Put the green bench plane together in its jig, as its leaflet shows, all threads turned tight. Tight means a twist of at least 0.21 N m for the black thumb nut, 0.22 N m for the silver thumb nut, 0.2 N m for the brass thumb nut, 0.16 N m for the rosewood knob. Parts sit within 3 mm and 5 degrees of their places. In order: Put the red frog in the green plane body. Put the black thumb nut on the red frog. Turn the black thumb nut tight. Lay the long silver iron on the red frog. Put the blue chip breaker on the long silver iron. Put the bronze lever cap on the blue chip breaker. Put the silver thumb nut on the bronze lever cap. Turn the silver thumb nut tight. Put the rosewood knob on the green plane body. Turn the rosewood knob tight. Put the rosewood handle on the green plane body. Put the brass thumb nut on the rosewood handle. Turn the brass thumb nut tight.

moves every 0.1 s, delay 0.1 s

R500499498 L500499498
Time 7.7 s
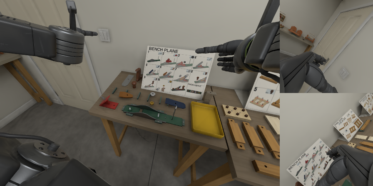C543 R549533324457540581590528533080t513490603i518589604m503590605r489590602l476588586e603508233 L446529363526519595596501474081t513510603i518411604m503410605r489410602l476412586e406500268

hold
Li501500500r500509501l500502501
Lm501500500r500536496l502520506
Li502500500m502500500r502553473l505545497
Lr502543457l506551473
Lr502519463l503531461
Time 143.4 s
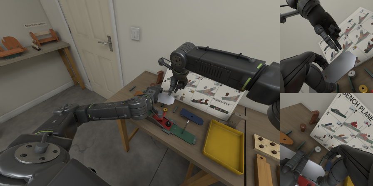C543 R541589350478594476559533574050t511508604i518572605m504572605r492531550l483532545e576536277 L523603353533581548467558426045t512490605i520433605m505433605r492465547l482465543e426596315

R537467468509497495500m499500500e533449462
R548466457515496492500t500499500e546448446
R555468447520495489500e554454433 L499499498497501499500
R558471442523494487500e555467425 L498499497495502498500
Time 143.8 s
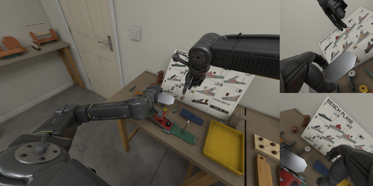C543 R555578338486598490558517580052t511507604i518572605m503572605r492531550l483532545e590519261 L523603353533581548466558425045t512490605i520433605m505433605r492465547l482465543e426596315

R558476440524493486500e556484421 L497498498493503497500
R557480440524493486500 L496498498492504497500
R558484439523493486500 L494498497489505496500
R558487439521493487500 L494498496487506495500t503478496r500499499
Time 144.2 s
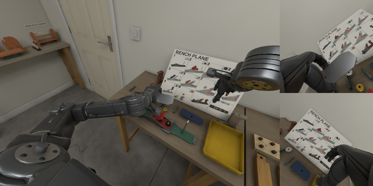C543 R576571320501598518551484584052t511507604i518572605m503572605r492531550l483532545e609516234 L522603352538584538465552422045t511490605i520433605m505433605r492465547l482465543e422594315

R558490439518493488500 L492499495486506494500
R558493439515493489500 L492499495485507494500
R559497440511493491500 L492499495485507494500
R559500440507493492500 L492499495485507494500
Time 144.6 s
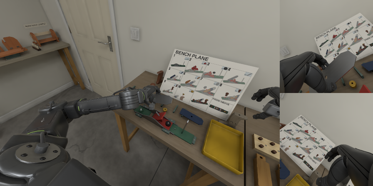C543 R596568302511592537541462583052t511507604i518572605m503572605r492531550l483532545e622533201 L520603351547586520462540417045t513490605i520433605m505433605r492464547l482465543e416589314

R560503441504493494500 L492500495485507494500
R560508441501493496500 L493501495485507494500
R560514442498493497500 L494502494485507494500
R558521444497493498500 L494503494485506494500t500477496m500511498r500499500
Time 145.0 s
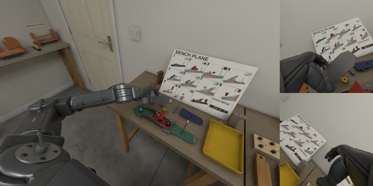C543 R616570283512590541531457585052t511507604i518572605m503572605r492531550l483532545e618562174 L518603349553585501457528414045t513490605i519433605m505433605r492464547l482465543e411585313

R551529451498494498500 L494503493485506494500
R541535459499495498500 L495504493485506494500
R527537472500497498500 L496505493486506495500
R516533483500498499500 L498506493487506495500
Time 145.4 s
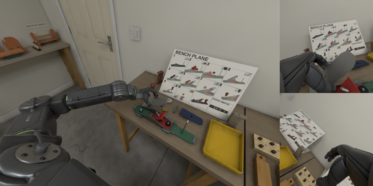C543 R631580269511591541525458587052t511507604i518572605m503572605r492531550l483532545e607577162 L517605346559579483453516413045t511490604i519433605m505432605r492464547l482465543e408582312

R507522492 L499507493489506495500t503478496m500512497
L500507493489505495500
R500503498 L502508493492504496500
L504509493494503498500
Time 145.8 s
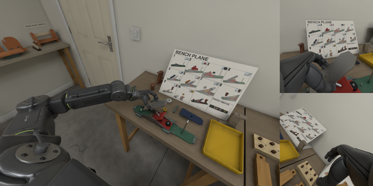C543 R633586267511591541524458587052t511507604i518572605m503572605r492531550l483532545e605579160 L517607343561573470448508415045t511490604i520433605m506433605r492464547l482465543e407581311

L505509492496502499500
L505508493497501499500e504503502
L504505495t504478496
L502502497
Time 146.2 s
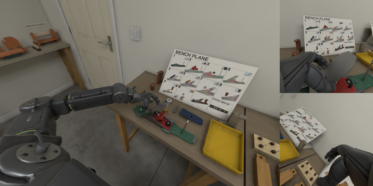C543 R633586267511591541524458588052t511507604i518572605m503572605r492531550l483532545e605579160 L519610341562571466447505415045t511490605i520433605m506433605r492464547l482465543e408583312

hold
hold
hold
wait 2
R498499500 L498499500
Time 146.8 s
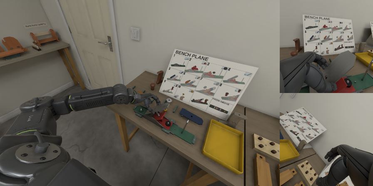C543 R633586267511591541524458588052t511507604i518572605m503572605r492531550l483532545e605579160 L520611341562571466447505415045t513490605i520433605m506433605r492464547l482465543e408583312

hold
hold
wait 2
L500499499499502502500
L501500500499505506500
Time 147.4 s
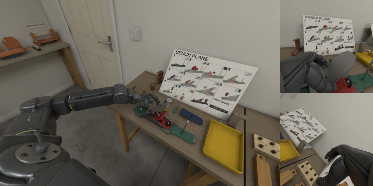C543 R632586267511591541524458588052t511507604i518572605m503572605r492531550l483532545e605578160 L519611341562571466447505415045t513490605i520433605m506433605r492464547l482465543e408583312

L501500499499507507500
L502501499
L502501498
L502502497
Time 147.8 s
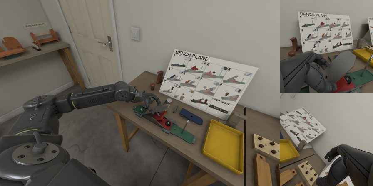C543 R632586267511591541524458588052t511507604i518572605m503572605r492531550l483532545e605578160 L520611341555574461441501419045t513490605i520433605m506433605r492464547l482465543e411583314

L502503497
L503504496
L503504497
L503504497
